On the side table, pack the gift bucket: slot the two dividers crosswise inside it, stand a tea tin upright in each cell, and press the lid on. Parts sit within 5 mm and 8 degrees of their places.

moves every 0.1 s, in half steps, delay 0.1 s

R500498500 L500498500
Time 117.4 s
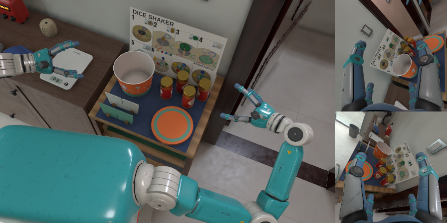C562 R567708367433534566572508568126t500427623i572500623m500572623r428500623e576729277 L432696402590527534535503406126t500573623i573500623m500427623r427500623e316707381

B500500495
B501500484
B502500467
R501498494 L502496496 B502499452
B503498441
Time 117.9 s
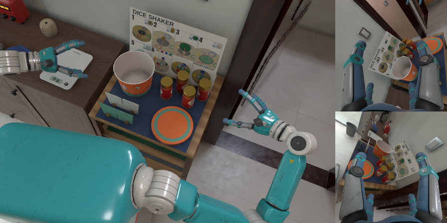C562 R570708359438534571577508564126t500427623i572500623m500572623r428500623e574729271 L437696402592527529529503404126t500573623i573500623m500427623r427500623e319707387

R501498498 B504497434
B504495432
B504494434
L501498498 B503492443
B503490455
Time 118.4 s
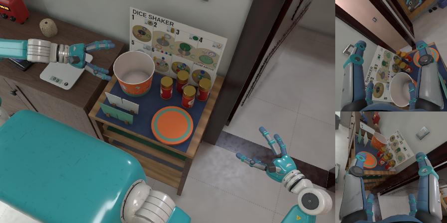C562 R579708325457534584590508543126t500427623i572500623m500572623r428500623e561729240 L461696401596527505504503400126t500573623i573500623m500427623r427500623e343707415

B502489466
B502487481
R498496499 L496496498
R497496501 L496496498
R499498502
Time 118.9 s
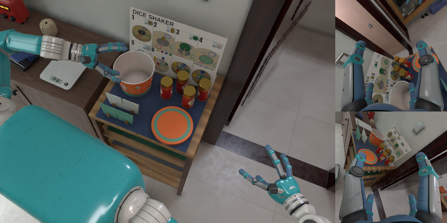C562 R580708314464534587593508535126t500427623i572500623m500572623r428500623e553729228 L469696399596527497496503400126t500573623i573500623m500427623r427500623e355707425

R500498500 L498498499
L498498499
hold
hold
hold
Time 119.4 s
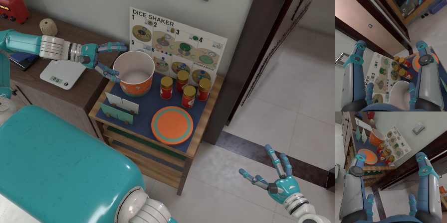C562 R580708314464534587593508535126t500427623i572500623m500572623r428500623e553729228 L469696399596527497496503400126t500573623i573500623m500427623r427500623e354706425

L500512500506504505500t500492500i492500500m500508500r508500500 B500500500
L498526499514508512500t500488500i488500500m500512500r512500500
L496536498519512515500t500489500i489500500m500511500r511500500
L500546504522514518500t500491499i489500499m500511499r511500499
L500550504524516519500t500494500i489500500m500511500r511500500
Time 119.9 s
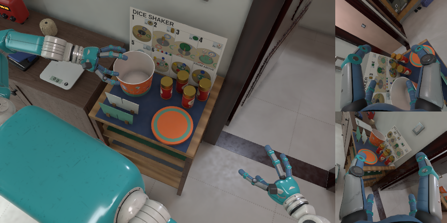C562 R580708314464534587593508535126t500427623i572500623m500572623r428500623e553729228 L468703399593536494488514402108t500561623i561500623m500439623r439500623e353705425

L497548501524518519500t500495500i489500500m500511500r511500500
L497548501522518518500t500495500i488500500m500512500r512500500
L499548502522520518500t500494500i488500500m500512500r512500500
L499550502521522520500t500492500i488500500m500512500r512500500
L499548502519520519500t500491500i488500500m500512500r512500500
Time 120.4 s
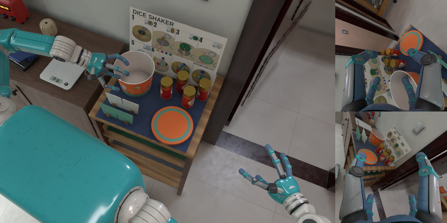C562 R580708314464534587593508535126t500427623i572500623m500572623r428500623e553729228 L468717400583554488467531411082t500552623i544500623m500456623r456500623e355704426

L500548500520522517500t500491500i488500500m500512500r512500500
L499548502520524517500t500492500i488500500m500512500r512500500
L499548502519524516500t500488500i488500500m500512500r512500500
L500548500517524515500t500488500i494500500m500506500r506500500
L499550502517524515500t500488500i495500500m500505500r505500500
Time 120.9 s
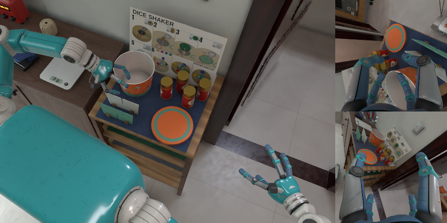C562 R580708314464534587593508535126t500427623i572500623m500572623r428500623e553729228 L468732401570569483443539428050t500537623i527500623m500473623r473500623e360705427

L499550502517526515500t500495499i497500499m500503499r503500499
L499548502516526517500t500492497i485500495m500515495r515500495
L499548502516526517500t500497500i499500500m500501500r501500500e531502505
L499548502513526514500t500497501e525500504
L499544502511526513500t500498501e526508502
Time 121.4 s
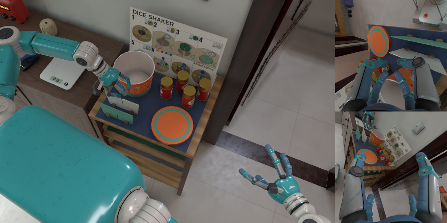C562 R580708314464534587593508535126t500427623i572500623m500572623r428500623e553729228 L468747401554582479422539451031t500525622i519500622m500481622r481500622e367707428

L499534502510520512500t500492497i489500495m500511495r511500495
L498524499507514508500t500499500i501500500m500499500r499500500
L498512499503508504500i503500501m500497501r497500501
hold
hold
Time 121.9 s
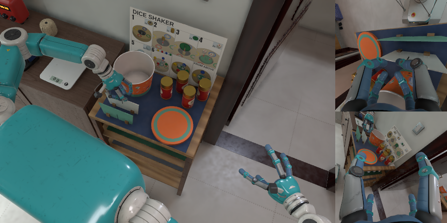C562 R580708314464534587593508535126t500427623i572500623m500572623r428500623e553729228 L467755402545586477413535465031t500523623i521500623m500479623r479500623e372709429

hold
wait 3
L501494498
hold
hold
L498498499
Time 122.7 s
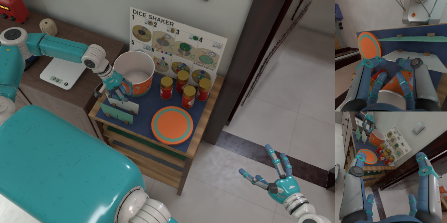C562 R580708314464534587593508535126t500427623i572500623m500572623r428500623e553729228 L467754401545586477413535465034t500524623i523500623m500477623r477500623e372709429

hold
L500500500t500496500i496500500m500504500r504500500
L504510497502494501500i495500500m500505500r505500500
L507524495502488501500t500495500i495500500m500505500r505500500
L505530494502490501500t500495500i495500500m500505500r505500500
L502532496t500496500i495500500m500505500r505500500
L501532498t500495500i495500500m500506500r506500500
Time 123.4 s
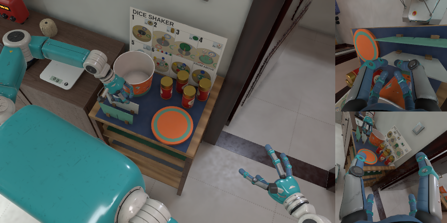C562 R580708314464534587593508535126t500427623i572500623m500572623r428500623e553729228 L468760401545587480415535460022t500517623i518500623m500482623r482500623e373711428

L500530500t500496500i494500500m500506500r506500500
L498516499t500496501i494500500m500506500r506500500
L498504499t500495500i494500499m500506499r506500499
Lt500495500i494500500m500506500r506500500
Lt500494500i494500500m500506500r506500500
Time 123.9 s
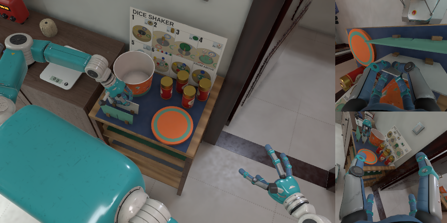C562 R580708314464534587593508535126t500427623i572500623m500572623r428500623e553729228 L468765401545587480415535460007t500511623i510500623m500490623r490500623e374715428

Lt500498499i497500498m500503498r503500498
Lt500495496i491500494m500509494r508500494
Lt500491493i486500490m500514490r514500490
Lt500490494i485500491m500515491r515500491
L500492500t500491495i486500492r514500492
L501470498
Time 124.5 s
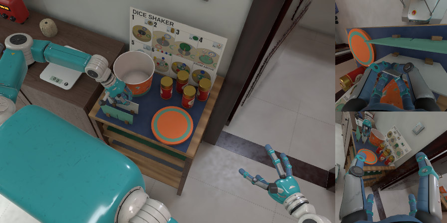C562 R580708314464534587593508535126t500427623i572500623m500572623r428500623e553729228 L468765401545587480415535460002t500508622i508500622m500492623r492500622e374715428

L500442500
L502418501
L501406503
L504400509
L508402520e504444505
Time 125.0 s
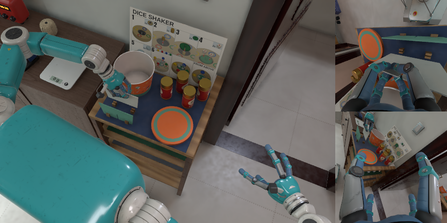C562 R580708314464534587593508535126t500427623i572500623m500572623r428500623e553729228 L469749401545587481415535460002t500508622i508500623m500492623r492500622e374706429

L514408534500502500500
L521416547500506500500
L528436564500512500500
L534458578500516500500
L535478585500516500500
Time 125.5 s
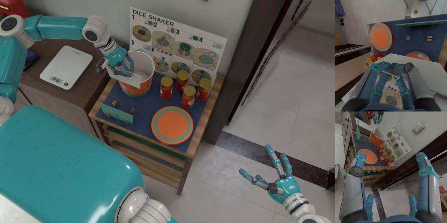C562 R580708314464534587593508535126t500427623i572500623m500572623r428500623e553729228 L474726412544587478413535464002t500508622i508500623m500492623r492500622e379695430

L533494580500514500500
L523510559501512498500
L512522533501510498500
L504518513502506501500
hold
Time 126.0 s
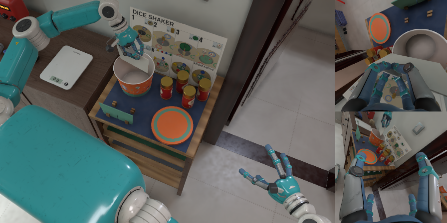C562 R580708314464534587593508535126t500427623i572500623m500572623r428500623e553729228 L481726430541587472410535476002t500508622i508500623m500492623r492500622e390697429

hold
hold
hold
L498524504501498498500
L496554507503498499500
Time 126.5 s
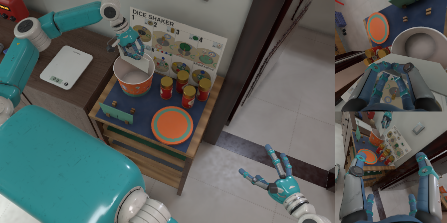C562 R580708314464534587593508535126t500427623i572500623m500572623r428500623e553729228 L481727431540587472409535477002t500508622i508500623m500492623r492500622e391697429

L495572509502498501500e491534500
L497578505e494534499
L497582501e496540498
L498582499e497542496
L500576500
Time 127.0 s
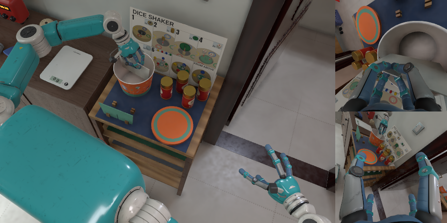C562 R580708314464534587593508535126t500427623i572500623m500572623r428500623e553729228 L481747433541587473409535476002t500508622i508500623m500492623r492500622e389706428

L498566499t500494497i490500494m500511494r510500494
L498548499t500498499i496500498m500504498r504500498
L498530499t500501500i501500500m500499500r499500500
L498514499t500502500i502500500m500498500r498500500
Lt500503500i503500500m500497500r497500500
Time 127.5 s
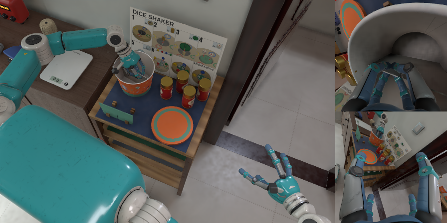C562 R580708314464534587593508535126t500427623i572500623m500572623r428500623e553729228 L481763433541587473410535476005t500509623i509500623m500491623r491500623e389715427

Lt500504500i504500500m500496500r496500500
Lt500508500i509500500m500491500r491500500
Lt500506500i507500500
Lm500495500r495500500
L501492498
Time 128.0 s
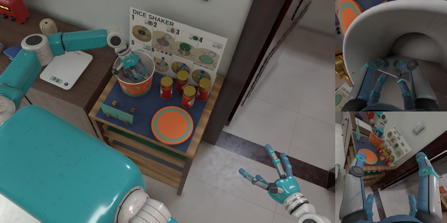C562 R580708314464534587593508535126t500427623i572500623m500572623r428500623e553729228 L481764433541587474410535476019t500517623i516500623m500484623r484500622e389715427

L501468498
L499440497502498501500
L495420484503494506500
L492412467504492509500t500505500i505500500m500495500r495500500
L486428441503492511500t500506500m500494500r494500500e486448506
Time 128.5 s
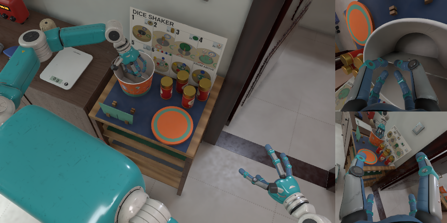C562 R580708314464534587593508535126t500427623i572500623m500572623r428500623e553729228 L481756432541588475410535475022t500518623i518500623m500482623r482500623e388709428

L480454417503492511500i505500500
L477478405503492508500
L475498401503492506500
L475510401503494506500
L476516402502496505500
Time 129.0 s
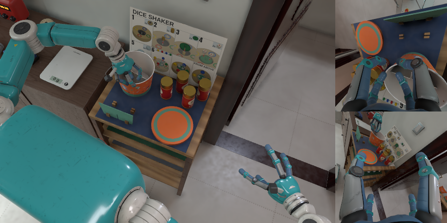C562 R580708314464534587593508535126t500427623i572500623m500572623r428500623e553729228 L475743410534592482409527469034t500524623i524500623m500477623r477500623e385700429

L477522405501494507500
L480528413503492508500e526502498
L486532436503494506500
L492532462502494505500
L495520484
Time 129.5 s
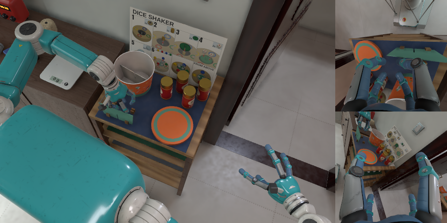C562 R580708314464534587593508535126t500427623i572500623m500572623r428500623e553729228 L469751386529595487410523464034t500524623i524500623m500476623r476500623e390701429

hold
hold
hold
hold
L498514508501500503500t500496500i496500500m500504500r504500500
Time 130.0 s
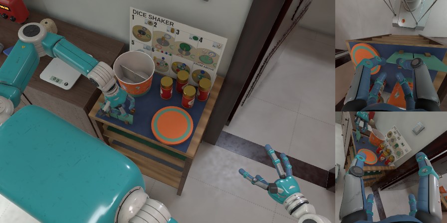C562 R580708314464534587593508535126t500427623i572500623m500572623r428500623e553729228 L468753384528595488410522463034t500524623i524500623m500476623r476500623e391703428

L495530513
L497534510t500496500i496500500m500504500
L498532504t500496500i496500500m500504500r504500500
L500530500t500496500i496500500m500504500r504500500
L501526498t500496500i496500500m500504500r504500500
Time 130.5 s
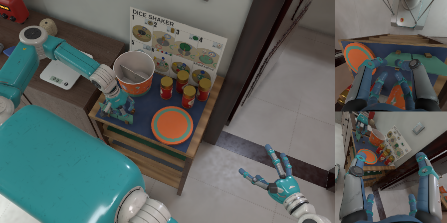C562 R580708314464534587593508535126t500427623i572500623m500572623r428500623e553729228 L468761386527596488410521463025t500519623i520500623m500480623r480500623e390707428

L498516499t500496500i495500500m500505500r504500500
L498504499t500496500i495500500m500505500r504500500
Lt500496500i495500500m500505500r504500500
Lt500496500i495500500m500505500r504500500
Lt500496500i495500500m500505500r504500500
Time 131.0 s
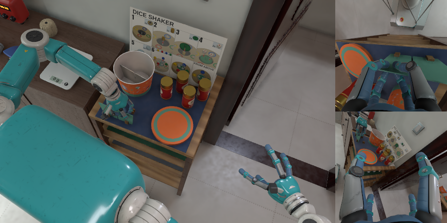C562 R580708314464534587593508535126t500427623i572500623m500572623r428500623e553729228 L468765386527596488410521463013t500513623i513500623m500487623r486500623e390710428

Lt500496500i495500500m500505500r504500500
Lt500496500i495500500m500506500r505500500
Lt500501500i499500499m500501499r505500500
Lt500498499i496500498m500505498r503500499
Lt500494496i490500494m500510494r508500495
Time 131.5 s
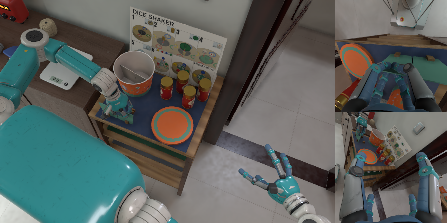C562 R580708314464534587593508535126t500427623i572500623m500572623r428500623e553729228 L468765386527596488410521463006t500510624i509500624m500491625r490500624e390710428

Lt500489494i485500491m500515491r512500491
Li484500490m500516490r514500491
Li485500491m500515491r513500492
Lr512500493
hold
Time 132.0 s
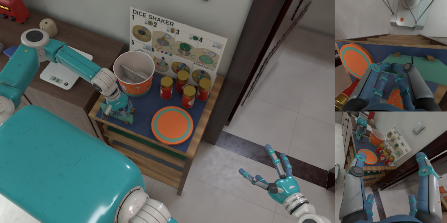C562 R580708314464534587593508535126t500427623i572500623m500572623r428500623e553729228 L468765386527596488410521463002t500508622i508500623m500492623r492500622e390710428

L500492500
L500468500
L500444500502498501500
L500430500501486503500
L501426503500472504500
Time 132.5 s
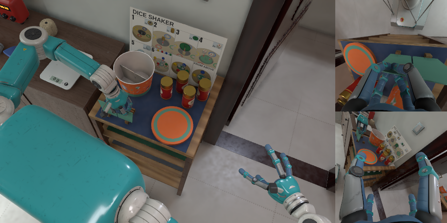C562 R580708314464534587593508535126t500427623i572500623m500572623r428500623e553729228 L468759387527596489410521462002t500508622i508500623m500492623r492500622e390706428

L502430505499466506500e511450501
L503434511500466504500e513450497
L506438519500466504500e508458497
L506444523500466504500e507462495
L506450528501466503500
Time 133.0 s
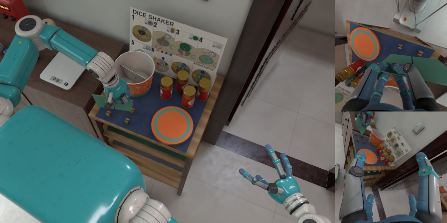C562 R580708314464534587593508535126t500427623i572500623m500572623r428500623e553729228 L469741390525597496424517437002t500508622i508500623m500492623r492500622e393693428

L508456533501464503500
L509462539501464503500
L511464544502466501500
L512470551502466501500
L512476556503466499500
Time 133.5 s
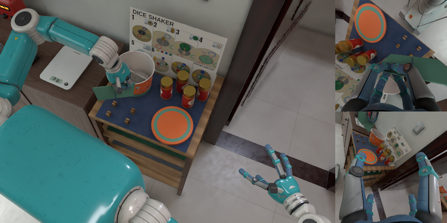C562 R580708314464534587593508535126t500427623i572500623m500572623r428500623e553729228 L471729400522597505449516415002t500508622i508500623m500492623r492500622e394685427

L514482559503466499500
L515486566503464499500
L517490572503464499500
L518496574504466497500
L517500576504466497500
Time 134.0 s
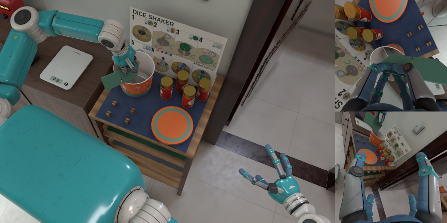C562 R580708314464534587593508535126t500427623i572500623m500572623r428500623e553729228 L476725418519597514480517404002t500508622i508500623m500492623r492500622e395683427

L518502579504466497500
L519502577505466496500e521498495
L517504572505468496500
L512500556505476496500
L508500540504484497500
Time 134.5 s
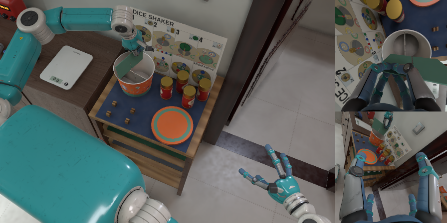C562 R580708314464534587593508535126t500427623i572500623m500572623r428500623e553729228 L481726439516596522513520403002t500508622i508500623m500492623r492500622e400683425

L505498521501490498500i486501492m501514492r512501493
Li486501492m501514492r512501493
L498496499i486501492m501514492r512501493
Li486501492m501514492r512501493
Li486501492m501514492r512501493
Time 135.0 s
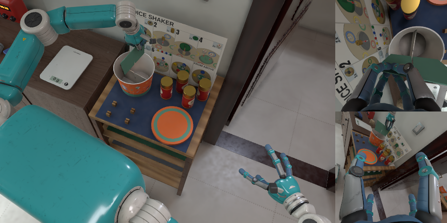C562 R580708314464534587593508535126t500427623i572500623m500572623r428500623e553729228 L482726445516596524521521405002t500508622i508500623m500492623r492500622e402684425

Li486501492m501514492r512501493
Li486501492m502514492r512501493
Li486501492m502514492r512501493
L499500497i486501492m502514492r512501493
L497520496i486501492m502514492r512501493
L496540495i486501492m502514492r512501493
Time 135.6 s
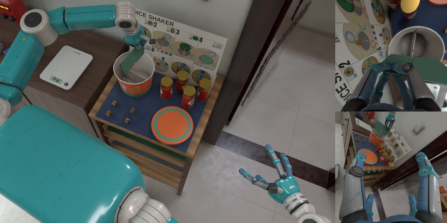C562 R580708314464534587593508535126t500427623i572500623m500572623r428500623e553729228 L482727445516596525521521405002t500508622i508500623m500492623r492500622e402684425

L495544497i486501492m502514492r512501493
L496540498i486501492m502514492r512501493
L497534496i486501492m502514492r512501493
L499532497i486501492m502514492r512501493
L498532499t501491495i486501492m502514492r512501493
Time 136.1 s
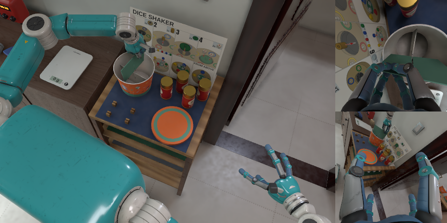C562 R580708314464534587593508535126t500427623i572500623m500572623r428500623e553729228 L481739445516596525521521405002t500508622i508500623m500492623r492500622e401690426

L498534499i486501492m502514492r512501493e504514502
L501536498i486501492m502514492r512501493e500510500
L501540498i486501492m502514492r512501493e500516500
L498534499i486501492m502514492r512501493e502520501
L498528499i486501492m502514492r512501493
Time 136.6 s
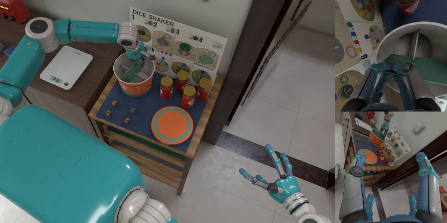C562 R580708314464534587593508535126t500427623i572500623m500572623r428500623e553729228 L482750445516596524521521405002t500508622i508500623m500492623r492500622e401694426

L500520500i486501492m502514492r512501493
L501512503i486501492m502514492r512501493
L499506502i486501492m502514492r512501493
Li486501492m502514492r512501493
Li486501492m502514492r512501493
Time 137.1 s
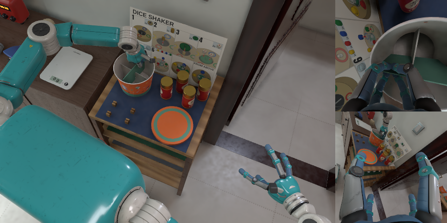C562 R580708314464534587593508535126t500427623i572500623m500572623r428500623e553729228 L482755445516596524521521404002t500508622i508500623m500492623r492500622e401698426

Lt501490494i486501492m502514492r512501493
Lt501490494i486501492m502514492r512502493
L500506500i486502492m502514492r512502493
L500520500i486502492m502514492r512502493
L499526497i486502492m502514492r512502493
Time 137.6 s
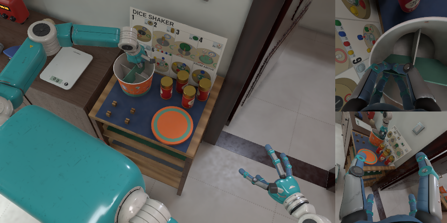C562 R580708314464534587593508535126t500427623i572500623m500572623r428500623e553729228 L482756445516596524521521405002t500508622i508500623m500492623r492500622e401698426

L499526497t501491495i486501492m502514492r511501494
L499524497t500496498i493501497m501507497r506501497
L499522497t500501500i501500500m500499500r499500500
L498516499t500502500i502500500m500498500r498500500
L498506499t500503500i503500500m500497500r497500500
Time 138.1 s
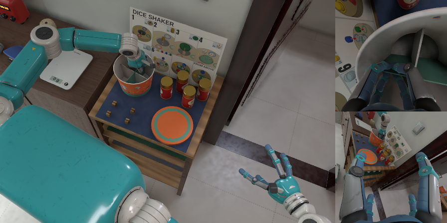C562 R580708314464534587593508535126t500427623i572500623m500572623r428500623e553729228 L482763445516596524521521404005t500509623i509500623m500491624r491500623e401703426

Lt500503500i504500500m500496500r496500500
Lt500506500i507500500m500493500r493500500
hold
L498494499r496500500
L498472499r499500501
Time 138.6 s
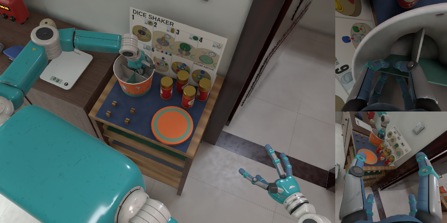C562 R580708314464534587593508535126t500427623i572500623m500572623r428500623e553729228 L482764445516596524521521404017t500515622i515500623m500484623r484500622e401703426

L500442500t500501501
L501416498r500500501
L501402498e500448500
L499414497e501450498
L499434497
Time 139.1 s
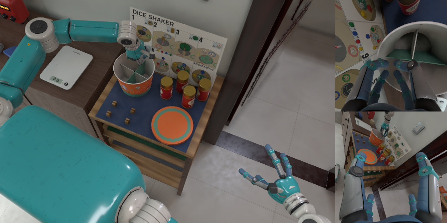C562 R580708314464534587593508535126t500427623i572500623m500572623r428500623e553729228 L482745445516596525521521405020t500517623i517500623m500483623r483500624e401695426

L500460500
hold
hold
hold
L499496497
hold
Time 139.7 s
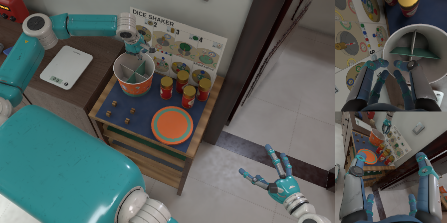C562 R580708314464534587593508535126t500427623i572500623m500572623r428500623e553729228 L482739445516596524521521404020t500517623i517500623m500483623r483500624e401690426

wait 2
Ri503500499r497500499
Ri510500495r490500495
Ri512500494r488500494
Ri518500489r482500489
Ri516500489r484500489 L498498499
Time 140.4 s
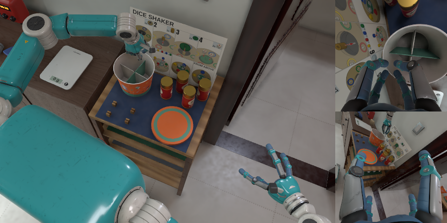C562 R580708314464534587593508535126t500427623i580500620m500572623r420500620e553729228 L482739445516596524521521404020t500517623i517500623m500483623r483500624e401690426

Ri510500492r490500492
Ri506500495r494500495
hold
R497498501t500503500m500498500 L498496499
R488504519496502498500t500511500m500489500 L480486503497498494500
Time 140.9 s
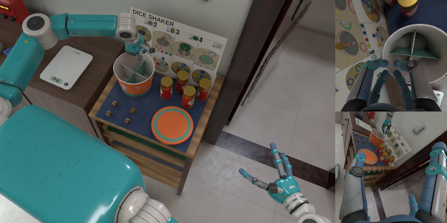C562 R580708314464534587593508535126t500427623i596500609m500572623r404500609e553729228 L482739445516596524521521404020t500517623i517500623m500483623r483500624e401690426

R477512544492504498500t500512500m500488500 L454472510491494486500
R461516570486506497500t500511500m500489500 L431464516486492479500
R454522584482508495500t500507499m500490499 L419460517482492475500
R452526588483510494500t500506500m500489500 L419462517478492473500
R451526590485510494500t500505500m500489500 L425466515478492473500
